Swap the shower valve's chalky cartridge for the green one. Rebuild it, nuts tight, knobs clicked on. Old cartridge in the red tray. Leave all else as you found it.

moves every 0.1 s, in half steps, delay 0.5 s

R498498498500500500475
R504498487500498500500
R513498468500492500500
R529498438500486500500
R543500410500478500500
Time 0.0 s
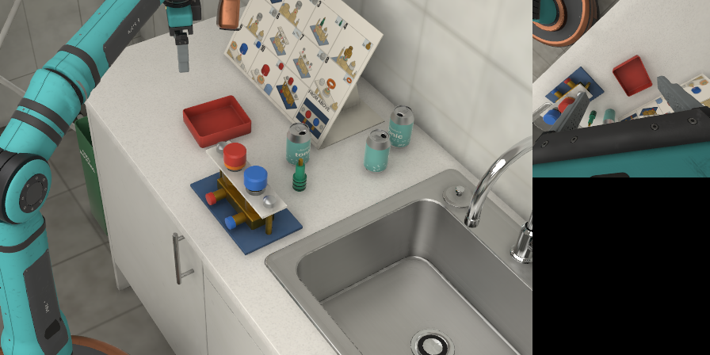C545 R461773617500600500484500599110

R553502392500474498500
R557504382500472498500
R557506381501472498500
R557508380500472500500
R557512385500474500500
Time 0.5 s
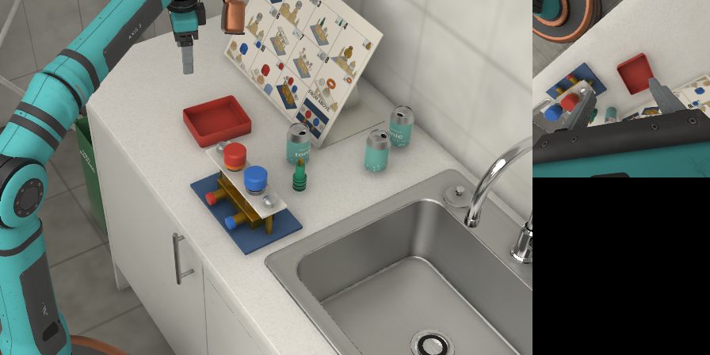C545 R465773609500600500477500597085

R553516392498474499500
R543520412499478497500
R530522435499484497500
R518518462499490497500
R507510481
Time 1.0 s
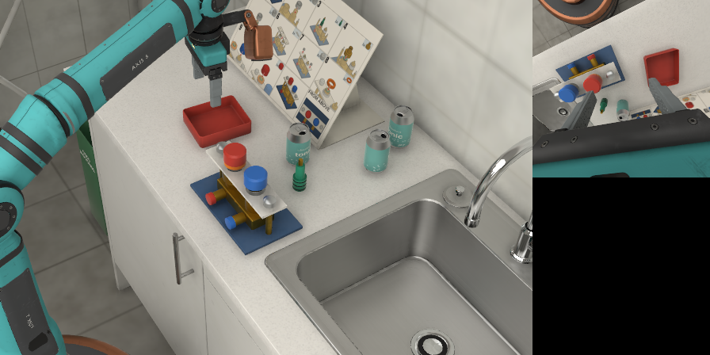C545 R478775583499600501457499590085

R500502496498498499500
R497498498
hold
hold
hold
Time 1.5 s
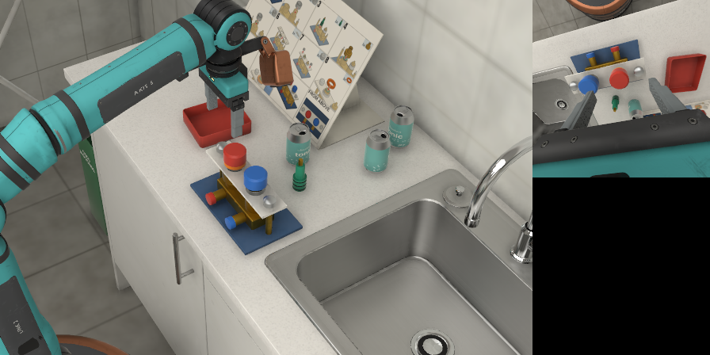C545 R485780570500600501446500584085

hold
R497496498
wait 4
E510497
E536491
E570482
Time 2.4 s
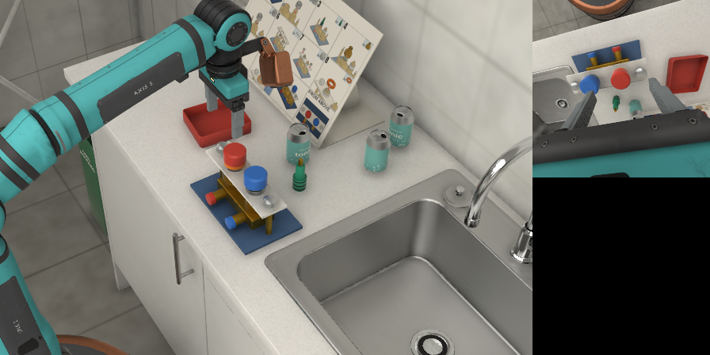C545 R485780570500600500446500584085

E600475
E613471
E604473
E575480
hold
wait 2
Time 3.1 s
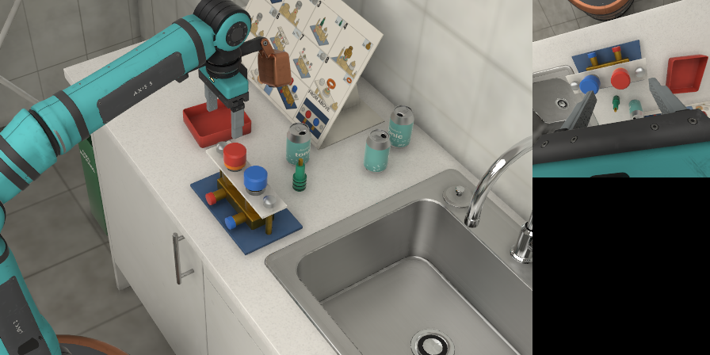C545 R485780570500600500446500584085

hold
hold
hold
R507500500500500500477
R517502504
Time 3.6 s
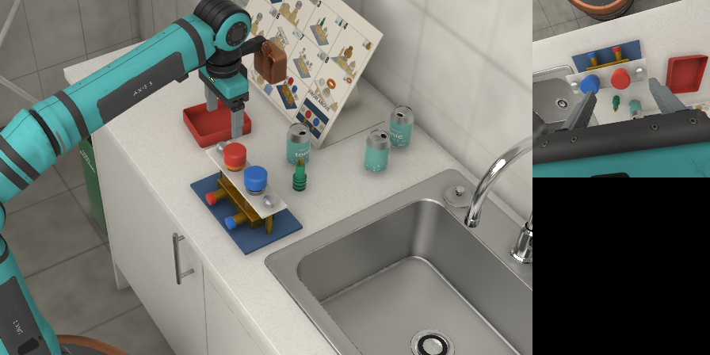C545 R485780570500600500446500584085

R526504504
R526506504
R517514504
R506528502
R500552500
R498570496
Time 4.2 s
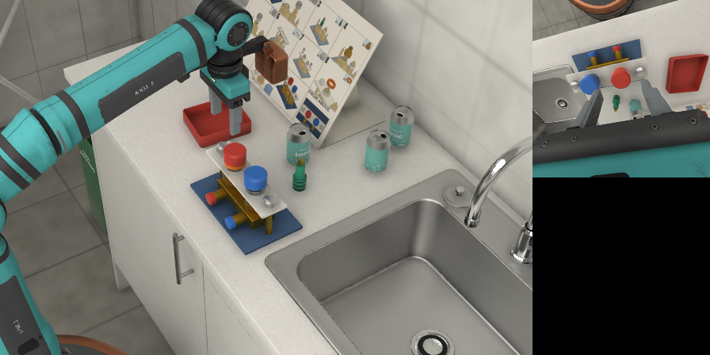C545 R487780571500600500446500584062

R499582497
R498580499
R498566499
R498550499
R497532498
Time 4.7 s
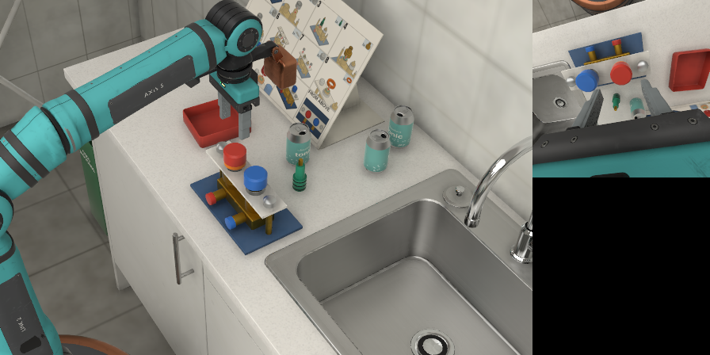C545 R490787571500600500446500584062

R497520498
R498510499
hold
hold
R497498498500500500473
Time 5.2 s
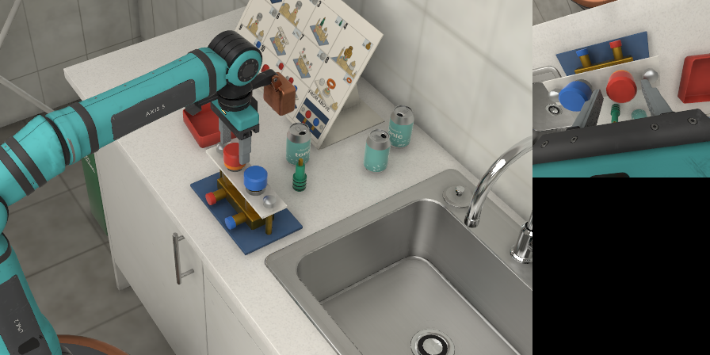C545 R490802571500600500446500584062

hold
hold
hold
hold
hold
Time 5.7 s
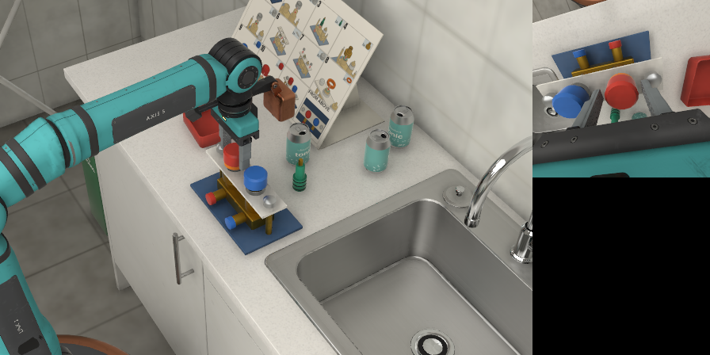C545 R490804571500600500446500584062

R499492497
R499488497
R499480497
R498476499
R498470499
R498468499
R498474499
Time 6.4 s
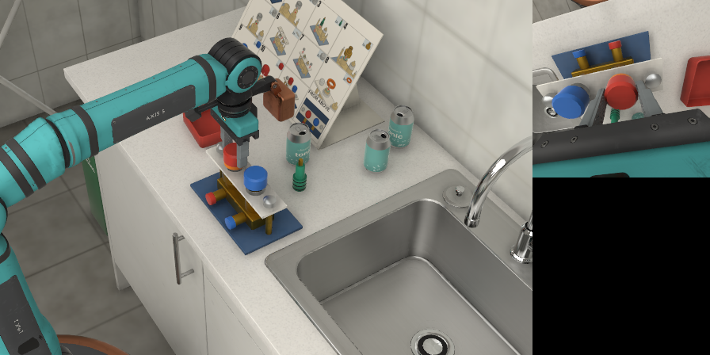C545 R490804571500600500446500584047

hold
hold
hold
R518488495500510500500
R541478491500520500500
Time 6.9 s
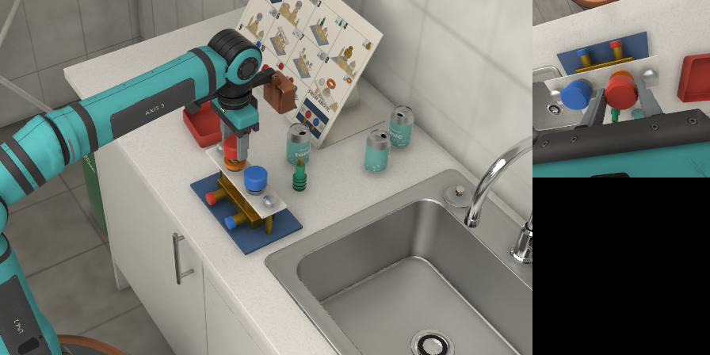C545 R490798571500600500446500584047

R577468486500536500500
R601466484500544500500
R621474482500552500500
R629490479500556500500
R624520479498556499500
R615548481498556498500
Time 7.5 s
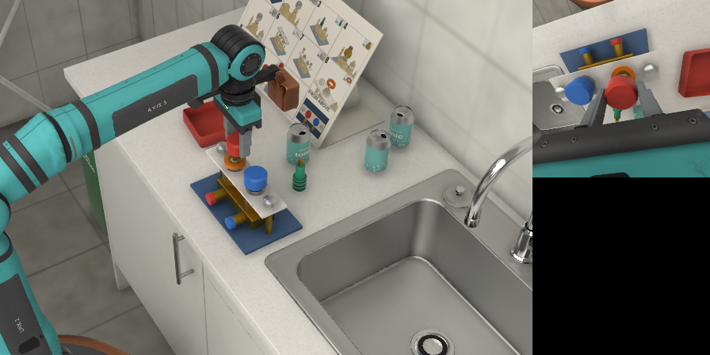C545 R494796571500600500453500588047

R595580484498556498500
R575602487500556498500
R550618490500556498500
R531622494500554498500
R516612497500548498500
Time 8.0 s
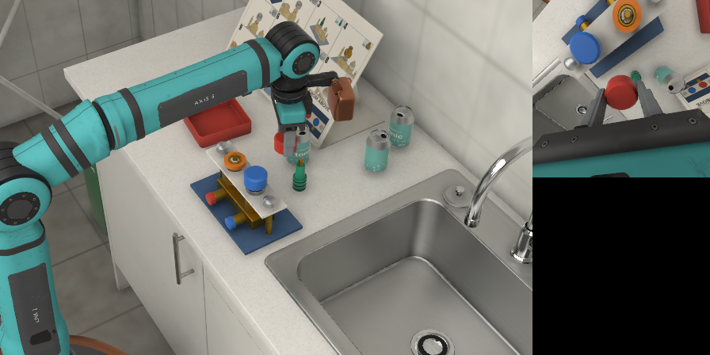C545 R520794567499600500491500600047

R508596498499540498500
R501568497500524500500
R498546496
R496528497500502500500
R497518499
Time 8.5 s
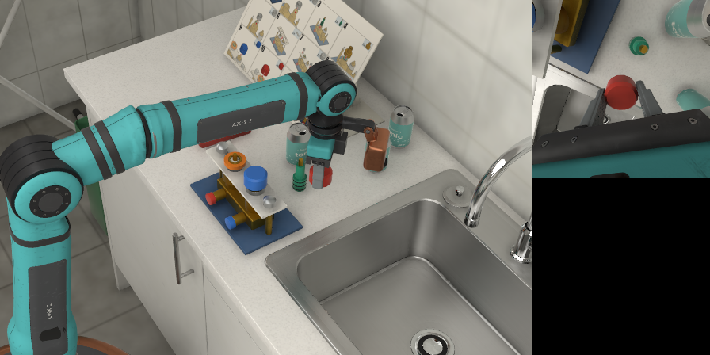C545 R534818565500600500533500594047

hold
R499502498500500500515
R499500498
hold
hold
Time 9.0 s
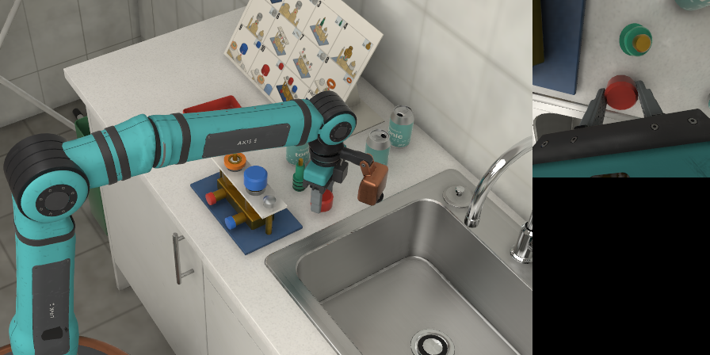C545 R535831565500600500546500589047

hold
hold
R499470498
R496440497
R488410495
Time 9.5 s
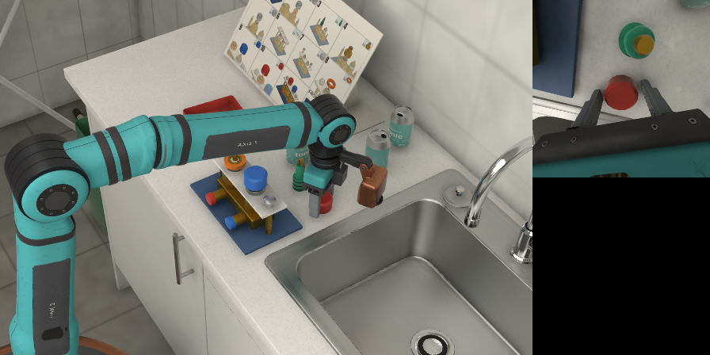C545 R535832565500600500546500589062

R477398491
R460392487
R443390482
R425392478
R415398475
R406406472
R401420471
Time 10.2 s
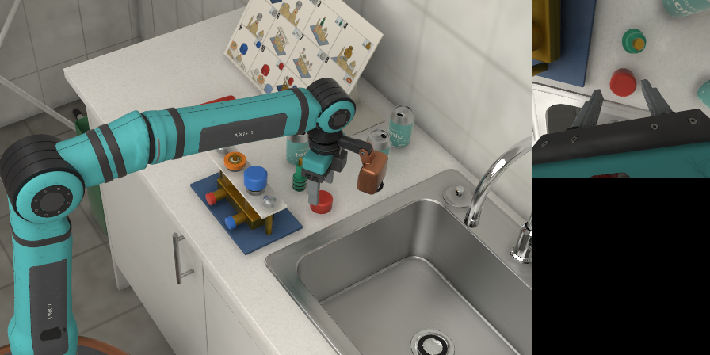C545 R533817564500600500546500589062

R398448470
R404478471
R430510478
R461530486
R487528496
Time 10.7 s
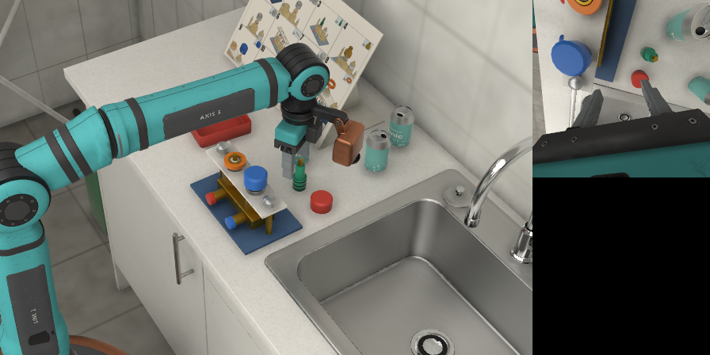C545 R516795559500600500546500589062

hold
hold
hold
R497506499
R497514499
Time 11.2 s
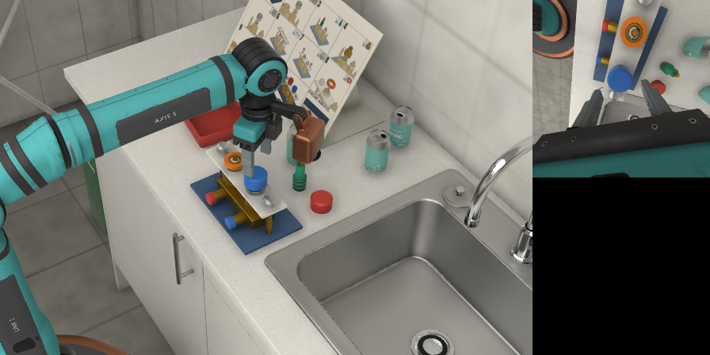C545 R500794554500600500546500589062

R497528499
R497534499
R497536499
R497528499
R497520499
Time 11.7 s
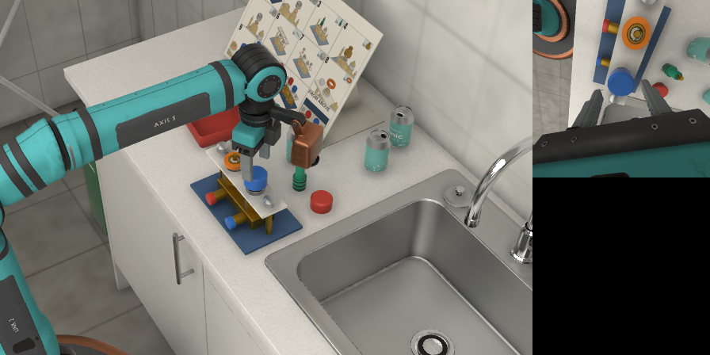C545 R500796554500600500546500589062

R497512499
hold
R499500498
hold
R499498498502500499473
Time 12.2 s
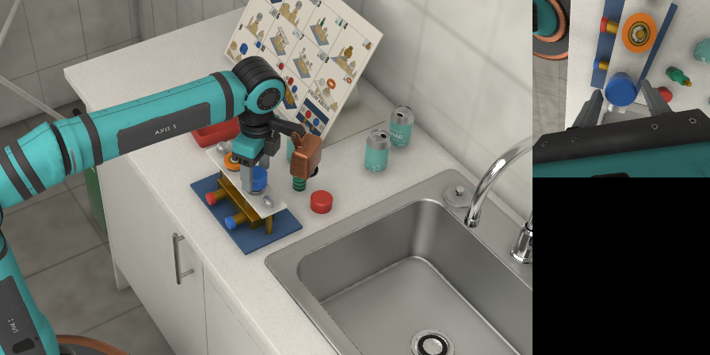C545 R500803555500600500546500589062

hold
R497498499
hold
hold
hold
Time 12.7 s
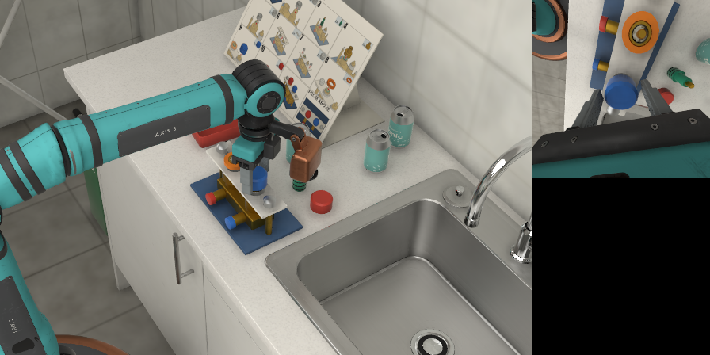C545 R500804555500600500546500589049

R497494499
R497488499
R497480499
R497470499
R499468498
R499468498
R497476499
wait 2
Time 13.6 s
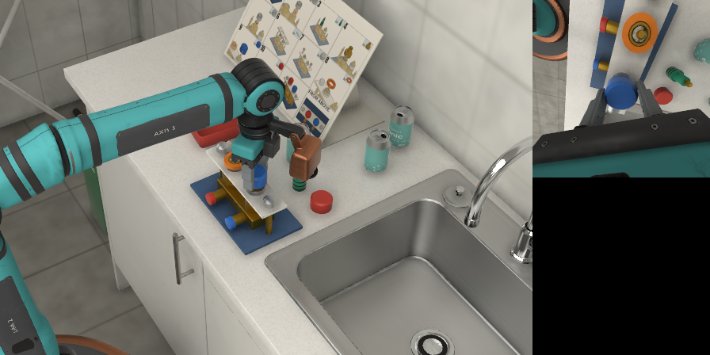C545 R500802555500600500546500589047

hold
R520490508500512500500
R543486518500526500500
R581496536498544501500
R605516546498556501500
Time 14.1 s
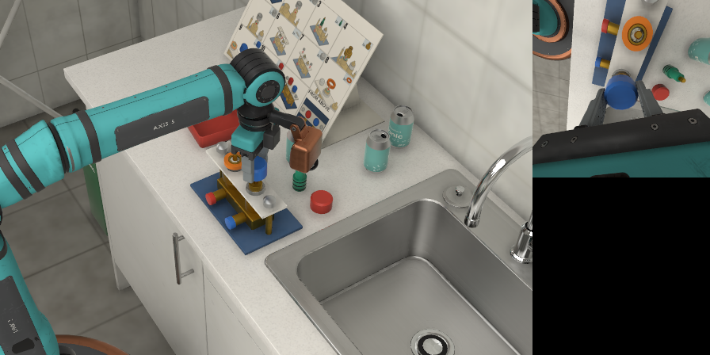C545 R500798555500600500546500589047

R621536554500562500500
R625550554502566499500
R621562553500566497500
R616572550498566499500
R608582547500566500500
R596592541501564498500
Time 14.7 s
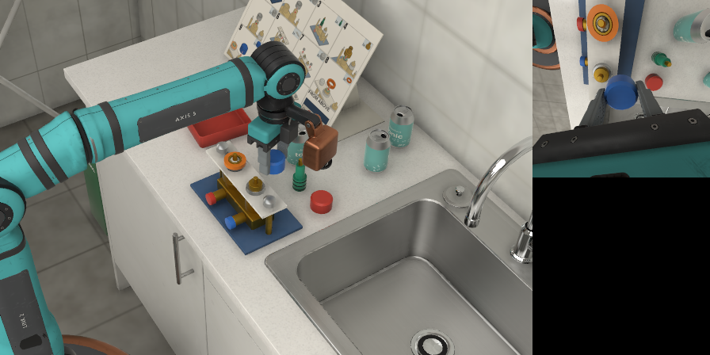C545 R514798561499600500569501573047

R570592531501558498500
R544586520501546498500
R519566509500528498500
R506546501
R500528498500504500500
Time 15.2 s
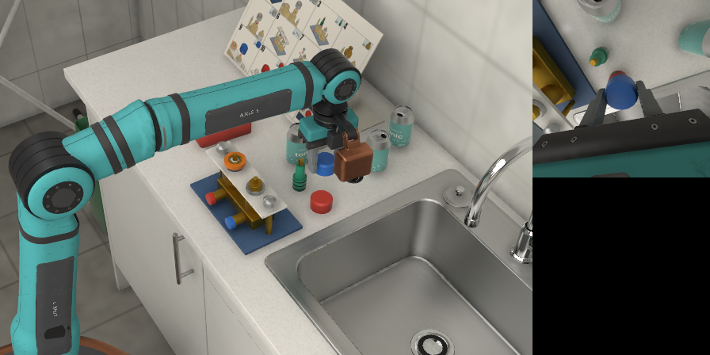C545 R541814573499600500595501530047

R498518498
R498510498
R498502498500500500515
hold
hold
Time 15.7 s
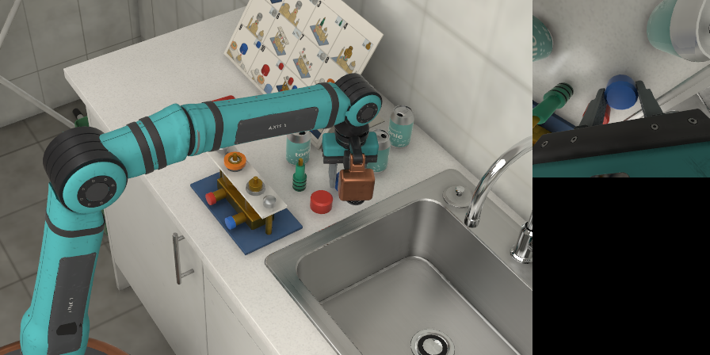C545 R549830576500600500600500504047

hold
hold
hold
R498470498
R496440498
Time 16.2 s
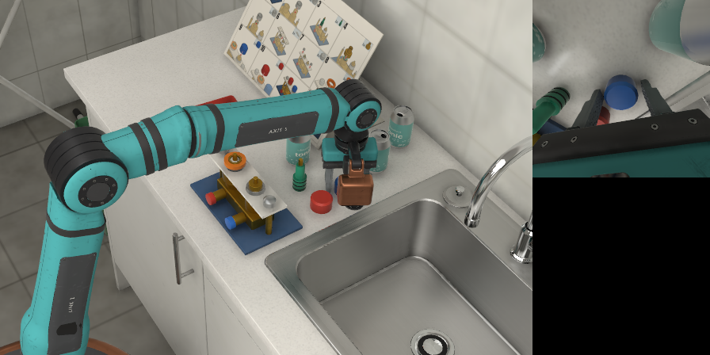C545 R549832576500600500600500503062

R488408498
R472398495
R446398494
R420402491502500500496
R396416490
R384428490
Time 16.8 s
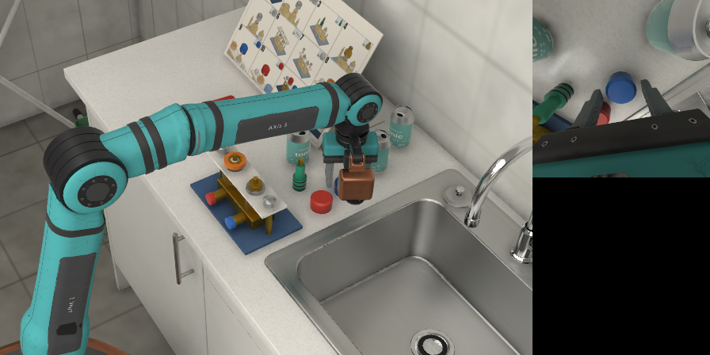C545 R548824576500600499600500504062

R376444490
R372454487
R368464487
R366472487
R372482490
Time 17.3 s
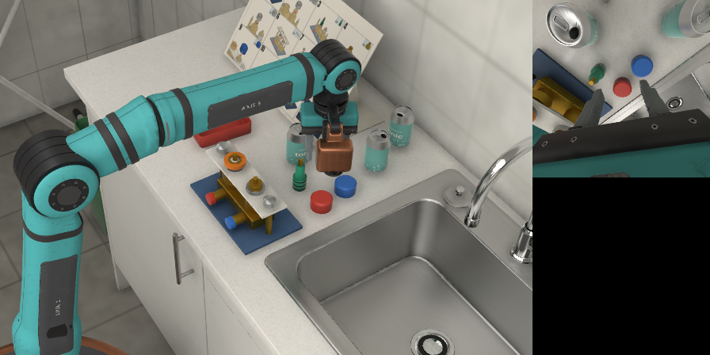C545 R531805575500600500600500504058

R382492490
R408504491
R434512494
R466512495
hold
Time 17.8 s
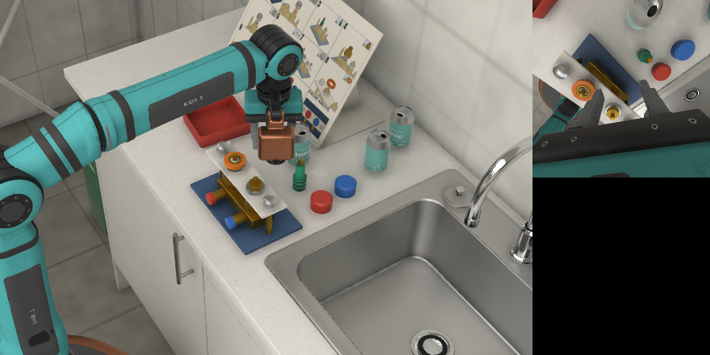C545 R503797573500600500600500503058

hold
R498498500
hold
hold
hold
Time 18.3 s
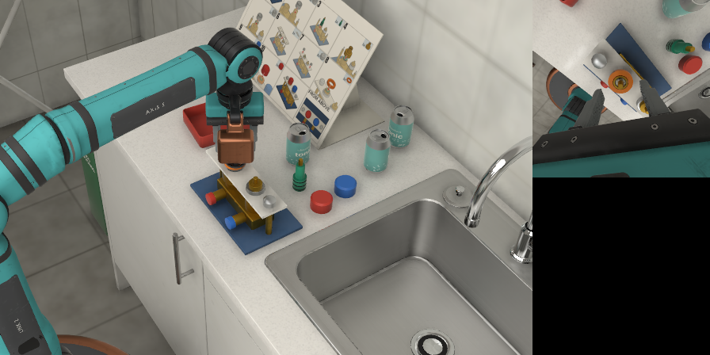C545 R490799571500600500600500503058

R498510498
R498524498
R498534498
R498536498
R498530498
R498522498
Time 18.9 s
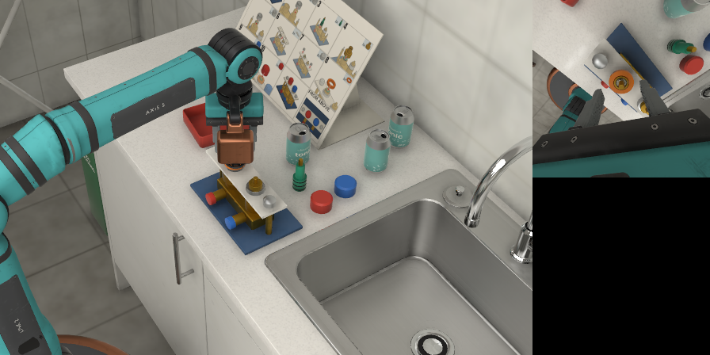C545 R490799572500600500600500504058

R498510498
hold
hold
R498498500500500498475
hold
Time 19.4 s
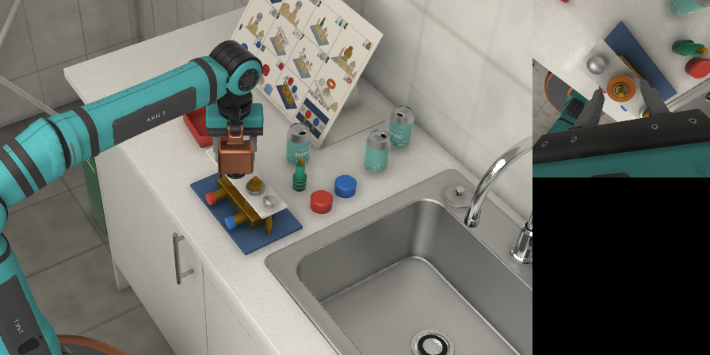C545 R490807571500600500600500504058

hold
hold
hold
hold
R498492498
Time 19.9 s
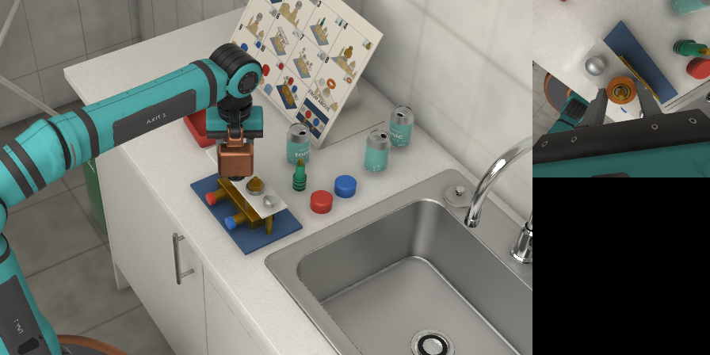C545 R490807572500600500600500504045

R498486498
R498476498
R498468498
R498460498
R498458498
R498470500
R498484500
hold
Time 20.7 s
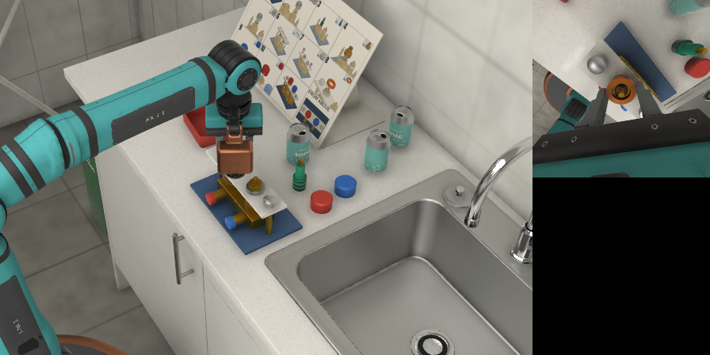C545 R490804572501600500600499504045

hold
hold
R487490518
R473484539
R449488574
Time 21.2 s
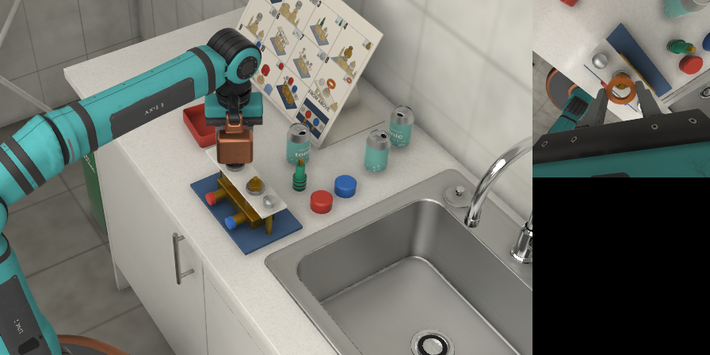C545 R490799572500600500600500504045

R434500600
R424514617500498502500
R422522623
R420530621
R421536621
R421540619
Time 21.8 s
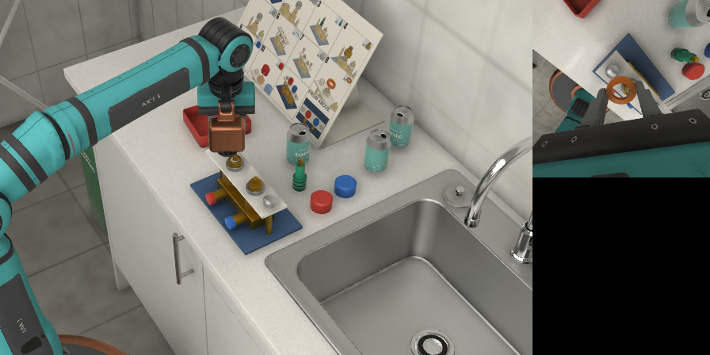C545 R483797582501600500600499503045

R423544619
R423552617
R425558613
R427568607
R434574599
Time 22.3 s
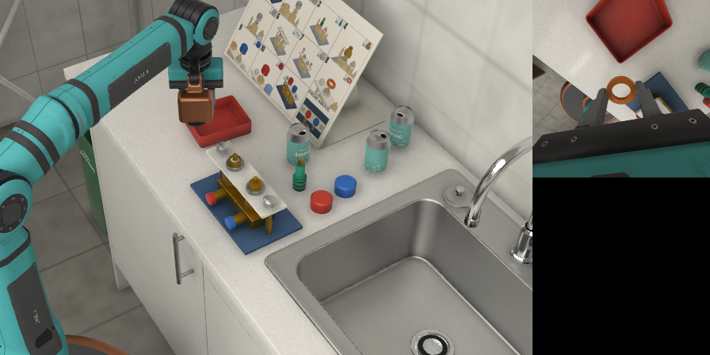C545 R466804609501600499600500504045

R449580576
R464578553
R481564525
R492546508
R498530498
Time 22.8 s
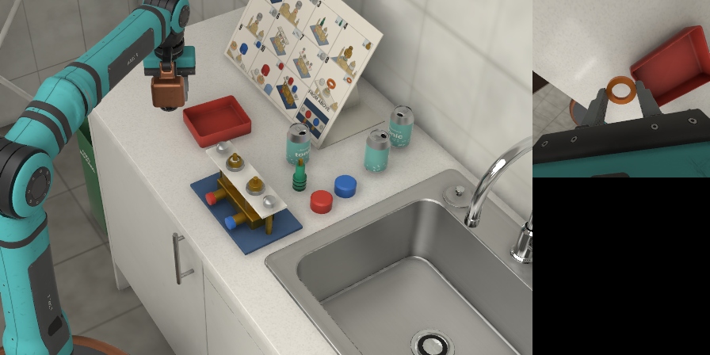C545 R450818634500600499600500504045

R500520498
hold
R498502498500500500513
R498500498
hold
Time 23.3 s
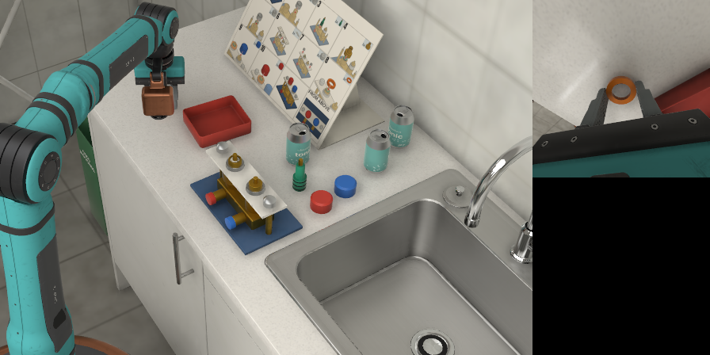C545 R446832641500600500600500504045

hold
hold
hold
R498486498
R500472494
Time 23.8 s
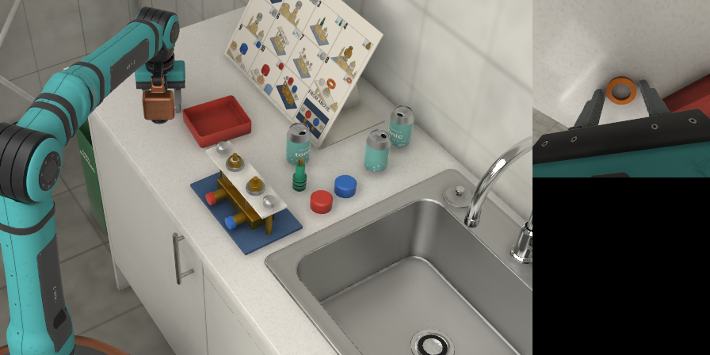C545 R446833641500600500600500504058

R511442480500502500500
R524418459500506500500
R541406432500518500500
R555412408500532498480
R565424392500540498500
R569434387500544498500
R571444383500544500500
R572450381500544500500
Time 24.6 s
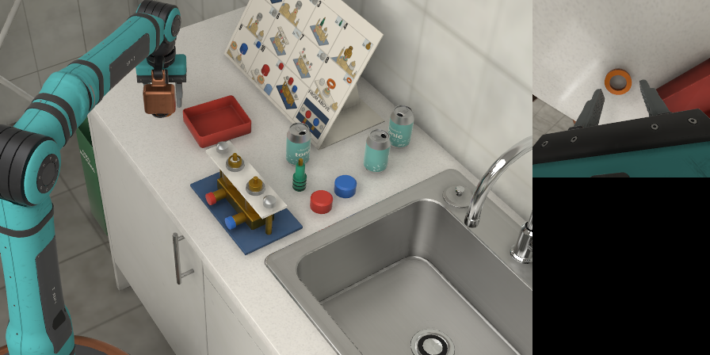C545 R448823637500600500600500502058

R574454378500544500500
R574460379499544498500
R573468380497538499500
R569476389497530499500
R555490410
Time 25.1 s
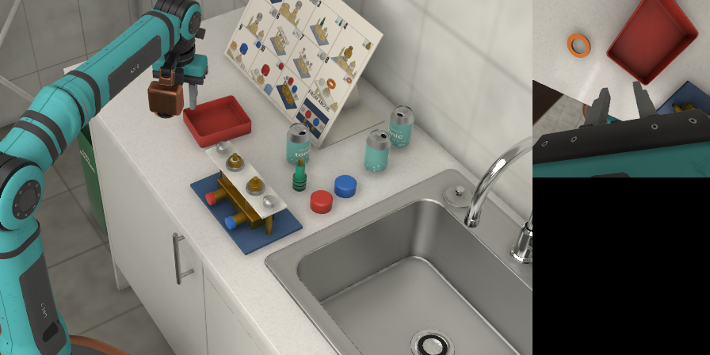C545 R463808614500600500596500472038

R539502434499508498500
R519506464
R508504483
hold
hold
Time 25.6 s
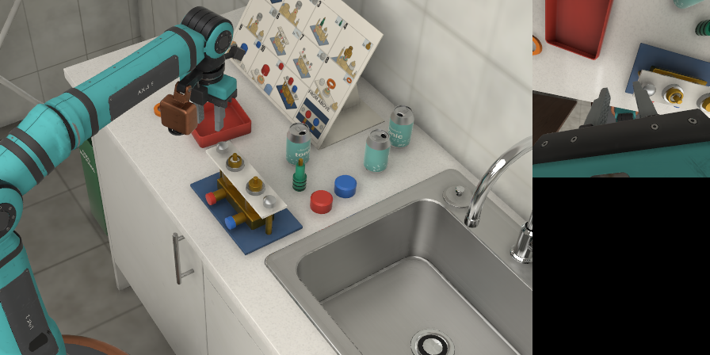C545 R479801589499600500584501446038

hold
R499508498
R501520497
R501532497
R499534498
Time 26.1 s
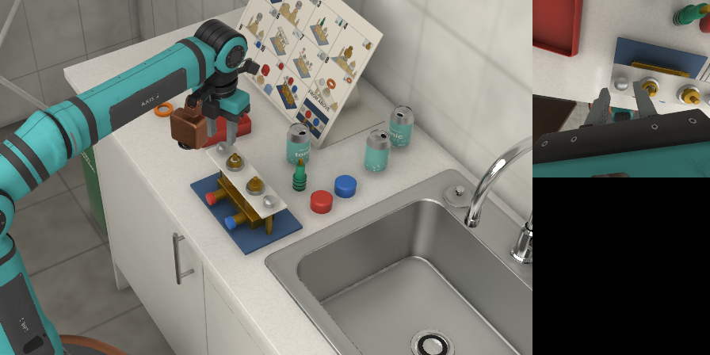C545 R483802582500600500583500445038

R499528498
R499518498
R499510498
hold
hold
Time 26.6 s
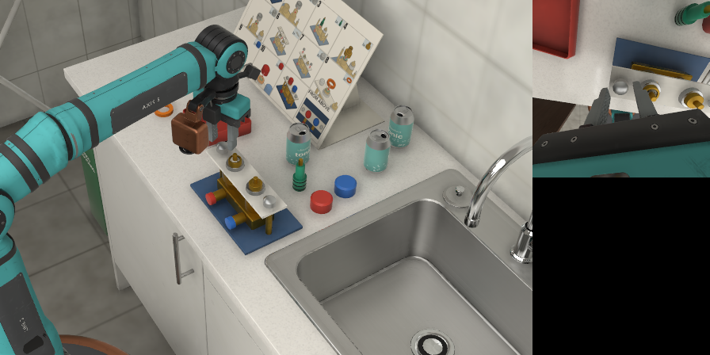C545 R483806582500600500583500445038

R499496498500500500475
hold
hold
hold
hold
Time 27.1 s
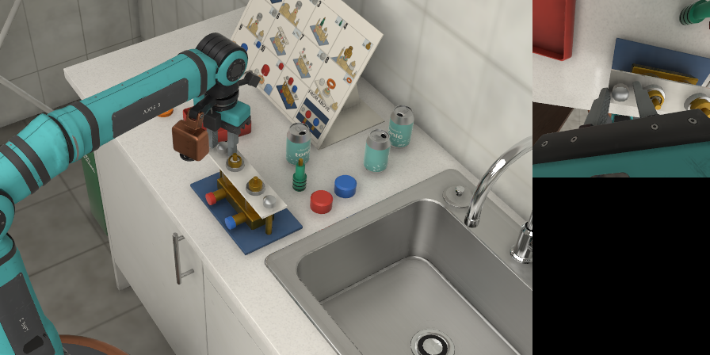C545 R483809582500600500583500445038

hold
R499496498500454500500
R499496498500408500500
R499496498500370500500
R499496498500364500500
R499496496500362500500
R500496496500362500500
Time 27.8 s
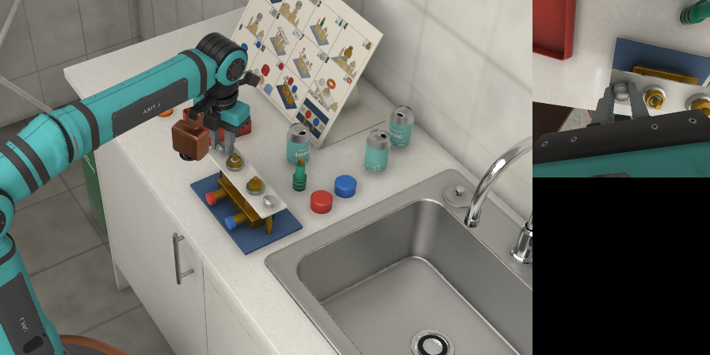C545 R483809583500600500586500449024

R501496496500362500500
R501496498500362500500
R501496498500362500500
R502496499500362500500
R501496497500362500500
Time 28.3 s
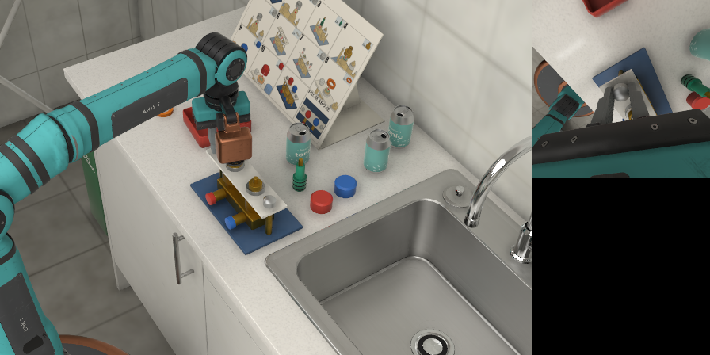C545 R483809583500600500589500546024

R501496498500362500500
R502496498500362500500
R502496498500364500500
R503496499503364499500
R503496499503362499500
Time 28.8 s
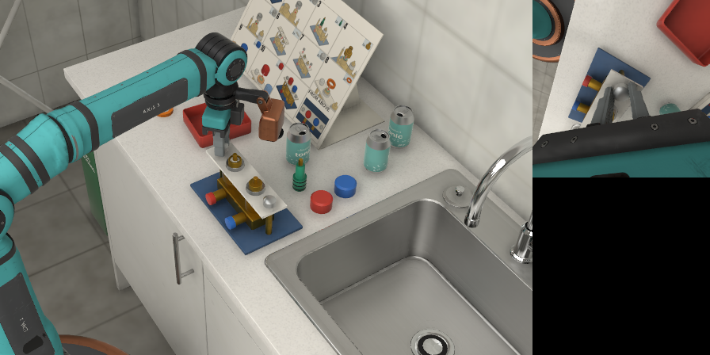C545 R482809582500600500505500600024

R501496499503362500500
R502496499500362500500
R500496500500362500500
R500496500500362500500
R500496500500362500500
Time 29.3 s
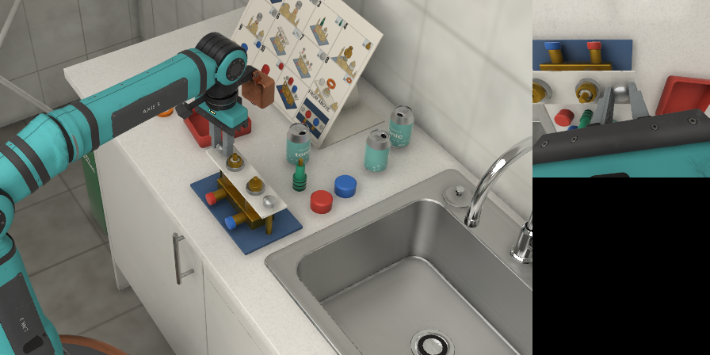C545 R483809582500600499416500554024

R500496500499362502500
R500496500499362502500
R500496500499362502500
R499496498500364500500
R499496498500364500500
